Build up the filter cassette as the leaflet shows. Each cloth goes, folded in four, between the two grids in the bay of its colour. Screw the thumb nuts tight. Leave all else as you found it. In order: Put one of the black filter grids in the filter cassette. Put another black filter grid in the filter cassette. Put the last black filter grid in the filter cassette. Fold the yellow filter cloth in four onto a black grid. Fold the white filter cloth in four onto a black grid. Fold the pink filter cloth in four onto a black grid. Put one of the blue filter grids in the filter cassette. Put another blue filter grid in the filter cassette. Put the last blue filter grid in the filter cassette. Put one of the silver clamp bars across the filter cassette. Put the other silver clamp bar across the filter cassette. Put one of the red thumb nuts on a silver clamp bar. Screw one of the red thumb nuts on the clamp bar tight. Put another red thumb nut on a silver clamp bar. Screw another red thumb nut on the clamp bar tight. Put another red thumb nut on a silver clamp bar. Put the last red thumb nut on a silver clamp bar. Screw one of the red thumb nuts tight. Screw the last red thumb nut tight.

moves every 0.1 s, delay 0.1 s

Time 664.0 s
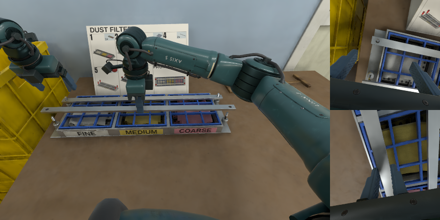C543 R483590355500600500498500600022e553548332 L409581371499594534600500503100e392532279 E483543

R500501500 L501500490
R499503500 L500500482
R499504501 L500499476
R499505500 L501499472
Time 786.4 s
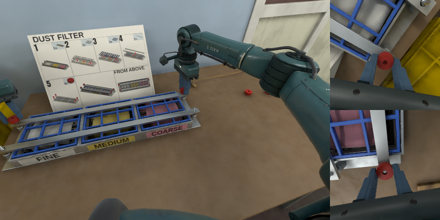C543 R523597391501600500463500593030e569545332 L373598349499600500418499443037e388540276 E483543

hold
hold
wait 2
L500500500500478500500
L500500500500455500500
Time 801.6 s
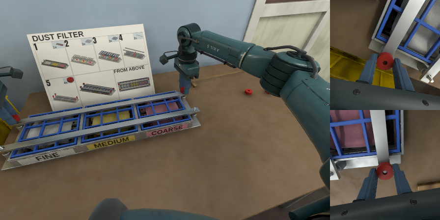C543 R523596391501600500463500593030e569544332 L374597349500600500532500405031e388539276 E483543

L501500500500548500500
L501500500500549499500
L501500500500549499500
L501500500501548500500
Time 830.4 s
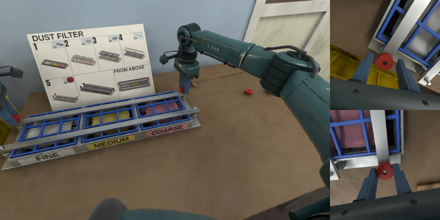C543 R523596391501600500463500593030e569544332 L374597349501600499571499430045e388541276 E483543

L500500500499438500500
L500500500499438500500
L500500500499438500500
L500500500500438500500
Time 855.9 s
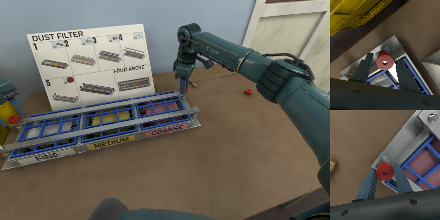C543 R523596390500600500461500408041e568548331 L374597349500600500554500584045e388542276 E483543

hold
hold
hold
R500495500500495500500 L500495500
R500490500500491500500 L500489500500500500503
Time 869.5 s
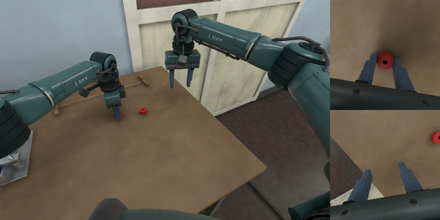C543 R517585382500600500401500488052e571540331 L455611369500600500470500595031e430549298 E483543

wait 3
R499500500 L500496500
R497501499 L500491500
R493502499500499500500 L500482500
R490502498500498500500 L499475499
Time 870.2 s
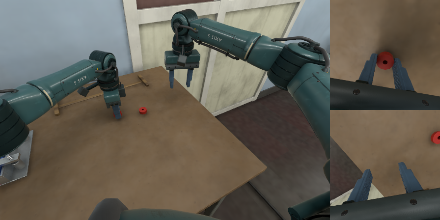C543 R517586382500600500401500488052e570540332 L455608369500600500470500595031e429547298 E483543

R486503497500498500500 L494465497
R484503496500497500500 L487459493
R482504496500497500500 L479459489
R482504496500497500500 L474465486
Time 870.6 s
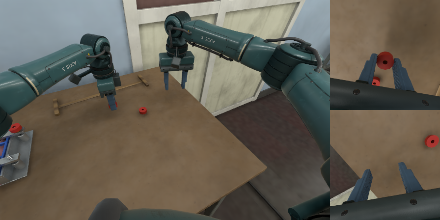C543 R512587381500600499401500485052e567540332 L452595367500600500470500595031e424542297 E483543

R481505496500497500500 L470476485499497500500
R481505496501497500500 L469486483499493500500
R482505495500497500500 L466493480500490500500
R483505495500497500500 L463494478500490500500
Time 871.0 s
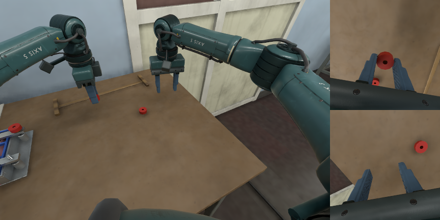C543 R503589379500600500402500480052e560541333 L439584360500600500464500593031e407537290 E483543

R482505495500497500500 L460495476500490500500
R482506496500497500500 L459496474499490500500
R483507496500497500500 L457497473499489500500
R483507496500497501497 L457497474499489500500
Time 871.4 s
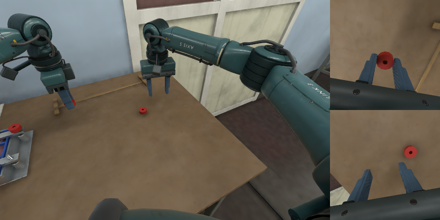C543 R495591378501600500403500476052e554542333 L422582350500600500450500587031e391537279 E483543

R484507496500497501500 L457498475500489500500
R484508495500497500500 L458499476500489500500
R485509496500498500500 L458499478500487500500
R485510496500498500500 L459499480499486500500
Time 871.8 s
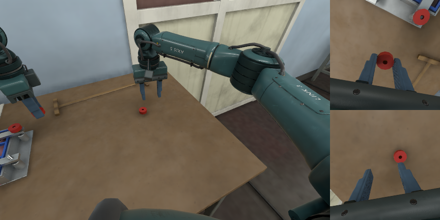C543 R489594376500600500404500472049e549544333 L404582339500600501436500577031e381538267 E483543

R486511496500497500500 L459500481499485500500
R486512496 L460500482500485500500
R488511496500498500500 L465500485500487500500
R491508497501498500500 L473500489500489501500
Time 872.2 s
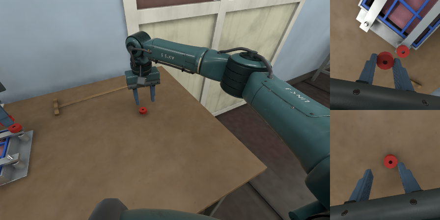C543 R483599374500600499405500469049e544546332 L387581332501600500421500562031e375538257 E483543

R494505498 L482500493499492501500
R497503499 L488500496500496500500
R499502500 L494500498500498500500
hold
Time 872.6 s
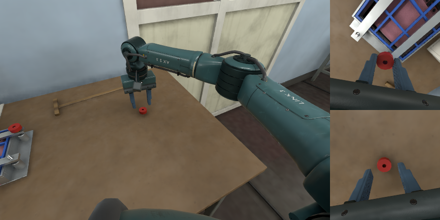C543 R480601374500600500406500467049e542546332 L379581329500600500416500554031e374538255 E483543

hold
hold
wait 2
R500500501500501500500
R501501501500503500500
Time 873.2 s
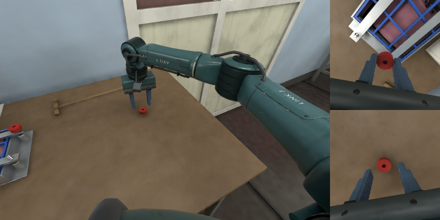C543 R480601374500600500405500467049e542546332 L379581329500600500415500553031e374538255 E483543

R501503501500504500497
R501505501500504500500
R501506501500504500500
R501506501500504500500
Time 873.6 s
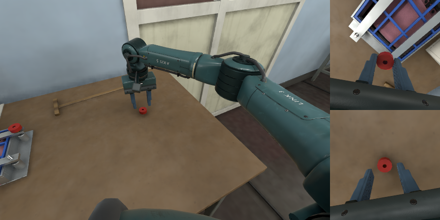C543 R481603374500600500404500473046e542547332 L379581329500600500415500553031e374538255 E483543

R501506501500504500500
R500506501500503500500
R500506500
R500506500
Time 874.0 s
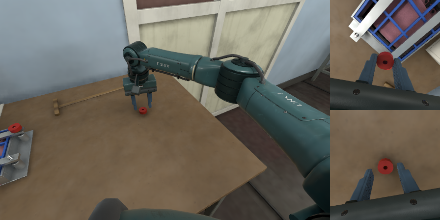C543 R481605375500600500403500477046e542548332 L379581329500600500415500553031e374538255 E483543

R500506500
R500506500500501500500
R500506499
R500506499
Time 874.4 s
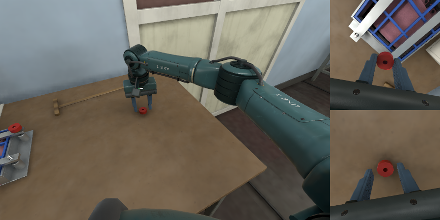C543 R481608375500600500402500478046e542550331 L379581329500600500415500553031e374538255 E483543

R500504500
R500503501
hold
hold
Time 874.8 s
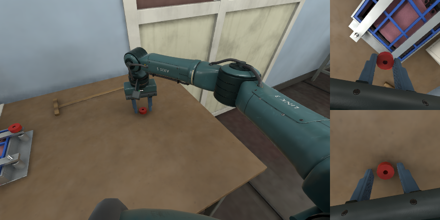C543 R481610375500600500402500478046e542550331 L379581329500600500415500553031e374538255 E483543

hold
R500500500500500500472
hold
hold
hold
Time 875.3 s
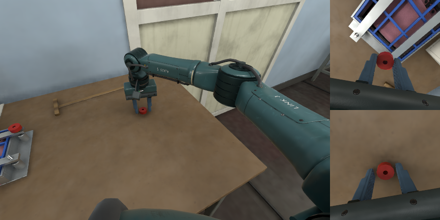C543 R481610375500600500402500478032e542550331 L379581329500600500415500553031e374538255 E483543

hold
hold
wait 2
R500497500
R500494500
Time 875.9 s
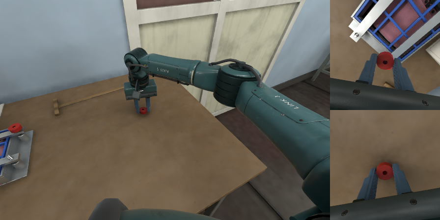C543 R481609374500600500402500478030e542550331 L379581329500600500415500553031e374538255 E483543

R500488500
R500484500
R500481500499499500500
R501480500499498500500
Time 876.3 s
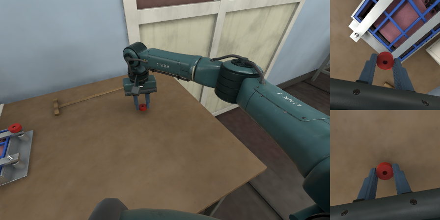C543 R481603375500600500403500478030e542547332 L379581329500600500415500553031e374538255 E483543

R504480500500498500500
R507481499500498500500
R510482499500497500500
R512482498500497500500
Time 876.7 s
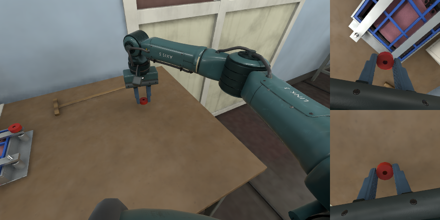C543 R483596374500600500403500475030e544544332 L379581329500600500415500553031e374538255 E483543

R516483499500497500500
R520484499500497500500
R523486498500497500500
R526486497500497500500
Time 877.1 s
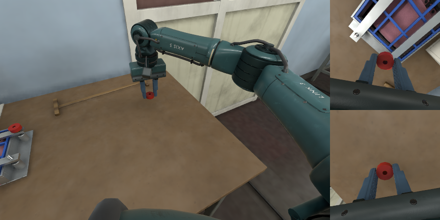C543 R492588373500600500405500470030e554541333 L379581329500600500415500553031e374538255 E483543

R529487497499497500500
R531488497499498500500
R534490497500498500500
R537491496500497499500
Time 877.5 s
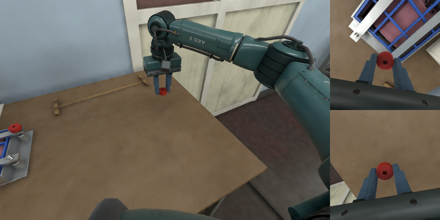C543 R505583372500600500406500467030e567539332 L379582329500600500415500553031e374538255 E483543

R539493496500497499500
R539495496499497500500
R536497497499498500500
R530498497500498500500
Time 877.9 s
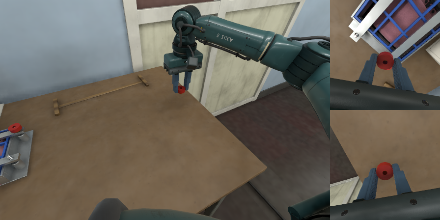C543 R520581370500600500407500463030e581539328 L379581329500600500415500553031e374538255 E483543

R520499498
R513500499
hold
hold
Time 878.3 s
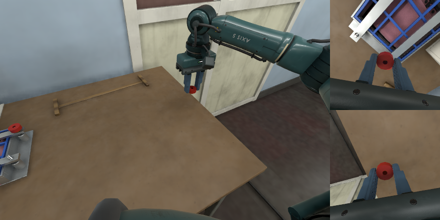C543 R527581369500600500408500462030e587539326 L379581329500600500415500553031e374538255 E483543

hold
R500500500
hold
B500502500
B500504501
B499507502
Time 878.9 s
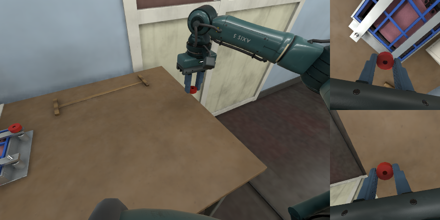C543 R527581369500600500408500462030e586539326 L379581329500600500415500553031e374538254 E483543

B499510502
B499513502
B499515503
B498518504
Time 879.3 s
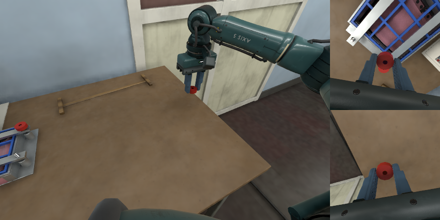C543 R527581369500600500408500462030e586539326 L379581329500600500415500553031e373538254 E483543

B498521505
B497524505
B497526505
B497528505
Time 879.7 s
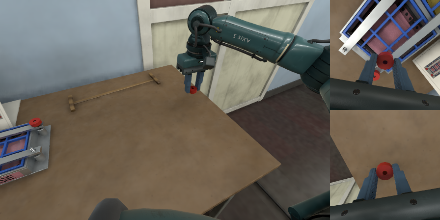C543 R527581369500600500408500462030e585539326 L379581329500600500415500553031e373538254 E483543

B497530506
B497532507
B497533507
B497535507
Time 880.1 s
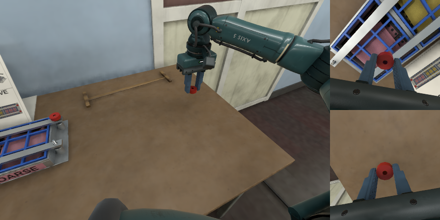C543 R527581369500600500408500462030e585539326 L379581329500600500415500553031e372538254 E483543

B496537508
B496538508
B496539508
B496540508
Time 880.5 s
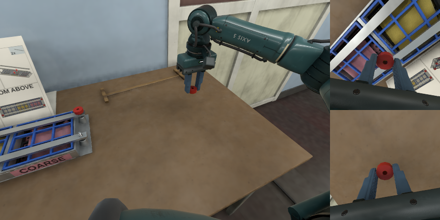C543 R527581369500600500408500462030e584539326 L379581329500600500415500553031e372538254 E483543

B496541509
B496541509
B496541508
B496541508
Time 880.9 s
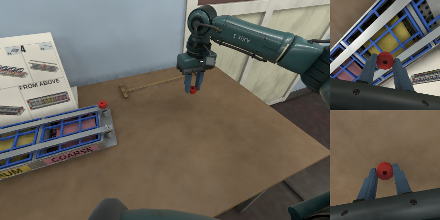C543 R527581369500600500408500462030e584539326 L379581329500600500415500553031e372538254 E483543

B495541509
B495540509
B496540508
B497539508
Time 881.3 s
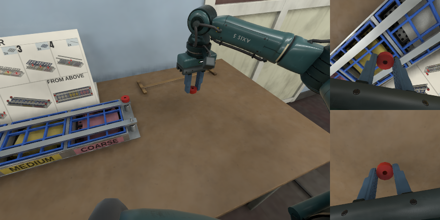C543 R527581369500600500408500462030e584539326 L379581329500600500415500553031e372538254 E483543

B496538508
B496537508
B496536507
B497534507
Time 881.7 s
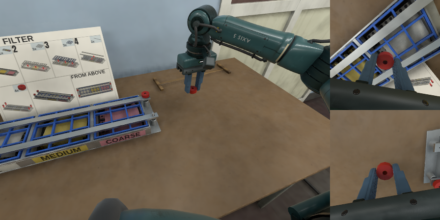C543 R527581369500600500408500462030e585539326 L379581329500600500415500553031e372538254 E483543

B497532507
B497530506
B497528506
B497526505
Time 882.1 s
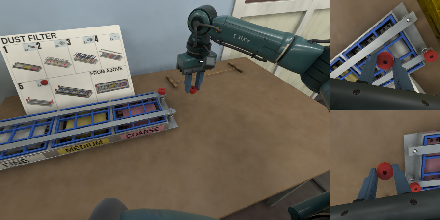C543 R527581369500600500408500462030e587539326 L379581329500600500415500553031e374538255 E483543

B498524505
B498521504
B498518504
B498515503
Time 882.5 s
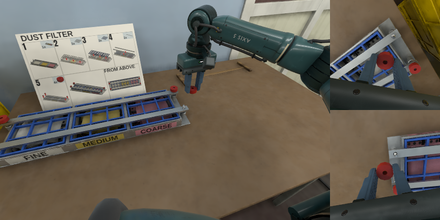C543 R527581369500600500408500462030e586539326 L379582329500600500415500553031e373538254 E483543

B499513503
B499510502
B500507502
B500504501
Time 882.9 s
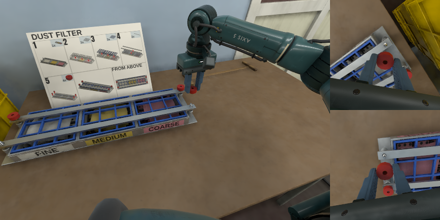C543 R527581369500600500408500462030e586539326 L379582329500600500415500553031e374538255 E483543

hold
hold
R501502500 L501502499
R502505499 L501505499
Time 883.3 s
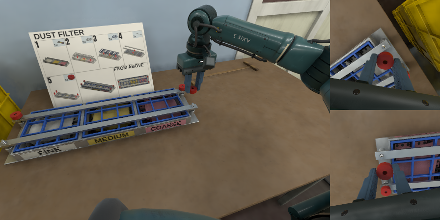C543 R527581369500600500408500462030e587539326 L379581329500600500415500553031e374538255 E483543

R504509498 L501509498
R505511498 L502512498
R505514499 L502514498
R503515499 L501515499
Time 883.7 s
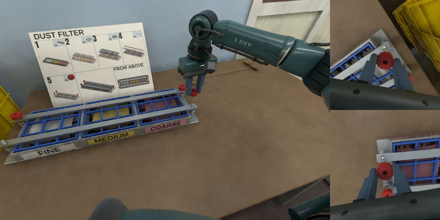C543 R528585369500600500408500462030e589541325 L380586328500600500415500553031e373540254 E483543

R502515500 L500515499
R501513500 L500514500
R500511500 L500510500
R500507500 L501507500
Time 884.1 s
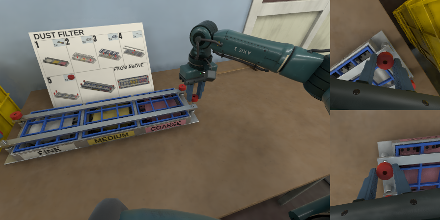C543 R529591369500600500408500462030e589543325 L380592328500600500415500553031e373542253 E483543

R500503500
hold
hold
hold
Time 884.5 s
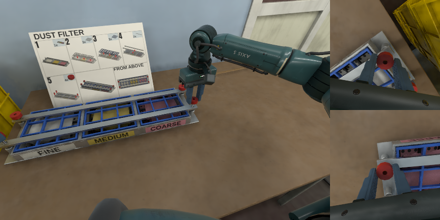C543 R529592369500600500408500462030e589543325 L380593328500600500415500553031e373542253 E483543

R499500500 L499500500
R499501500 L499501500
R499502500 L499502500
R500503500 L499503500
R500503500 L500503500
R500503500 L500503500
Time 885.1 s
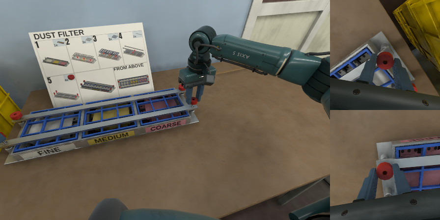C543 R529593369500600500408500462030e589544325 L380594328500600500415500553031e373543253 E483543

L500502500
R500502500 L500502500
R500503500 L500503500
R500503500 L500504500
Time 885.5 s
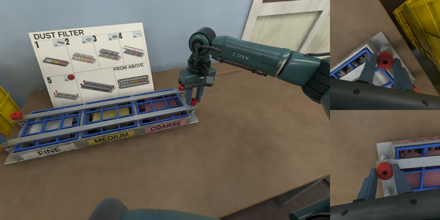C543 R529594369500600500408500462030e589544325 L380594328500600500416500553031e373543253 E483543

R500503500 L500504500
R500502500
R500502500 L500502500
R499502500 L499503500
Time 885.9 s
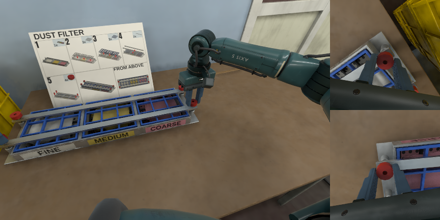C543 R529595369500600500408500462029e589545325 L380596328500600500415500553031e373543253 E483543

R499503500
R500500500 L500499500
L499499500
hold
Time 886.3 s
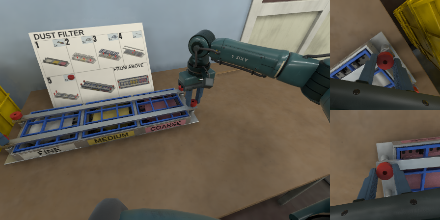C543 R529595369500600500408500462029e589545325 L380596328500600500416500554031e373544253 E483543

hold
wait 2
R499500500500502500500 L499499499500502500500
R499501500500514500500 L499500499500514500500
R499501499500529500500 L499502499500529501500
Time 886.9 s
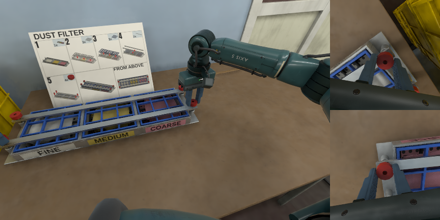C543 R529595369500600500406500465029e589545325 L380596328500600500417500556031e373544253 E483543

R499502499499538500500 L499503499500538501500
R499502499499540501500 L499504499500540500500
R499502499500540501500 L499504499500541500500
R499502499500540500500 L499504499500541500500
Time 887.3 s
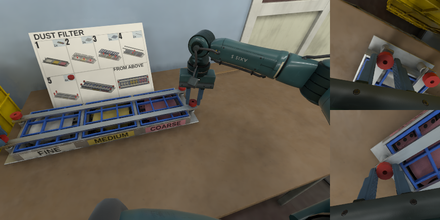C543 R529595369500600500403500525029e589545325 L380597328500600500464500593031e373544253 E483543

R499502499499540500500 L499503499500541500500
R499502499499540501500 L498503499500540500500
R499502499500540501500 L498503499500540500500
R498503499500540500500 L499503500501541500500
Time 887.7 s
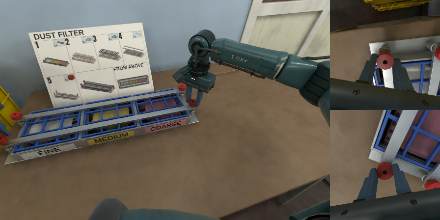C543 R529595369500600500432500574029e589546325 L380597328500600500521500598031e373544253 E483543

R498502499500541500500 L498502500501541500500
R498502499500540501500 L498503500501541500500
R498502500499540501500 L499503500500540500500
R498502500499540501500 L499502500500540500500
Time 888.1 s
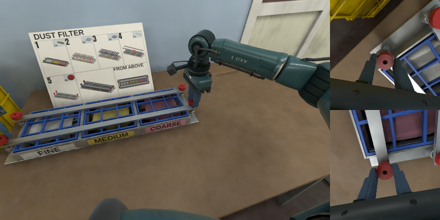C543 R529595369500600500484500599029e588547325 L380597328500600500571500570031e373544253 E483543

R498502500500540500500 L499502500501540500500
R498502500500540500500 L499503500501541500500
R498502500500540501500 L499503500500541500500
R498502500500540501500 L499503500500541500500
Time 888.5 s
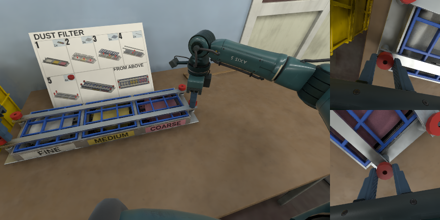C543 R529595369500600500541500591029e589548325 L380597328500600500598500519031e373544253 E483543

R498502500500540500500 L499503500500541500500
R498502501500540500500 L499503500500541500500
R498502501500541501500 L499503500500541500500
R498503501500541501500 L499502500500540500500
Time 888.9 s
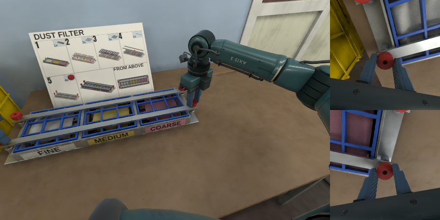C543 R529595369500600500584500554029e588549325 L380597328500600500592500462031e373544253 E483543

R499502501500540500500 L499503500500540500500
R499502501500540500500 L499503500500540500500
R499502501500540501500 L499503500500541500500
R499502501500541500500 L499503500500541500500
